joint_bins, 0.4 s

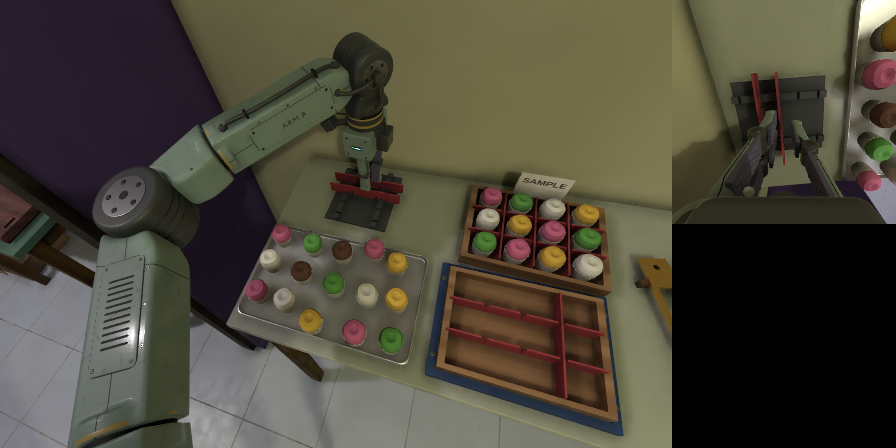R joints -38 95 83 80 -94 -98 54, 816 -24 80, 0 0 -100, -99 12 0, 18. Torso joints 618. Base. Camera 381 -157 584, 50 27 -82, 31 -94 -12

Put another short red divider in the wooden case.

127 125 132 123 129 132 121 38 128 128 128 128
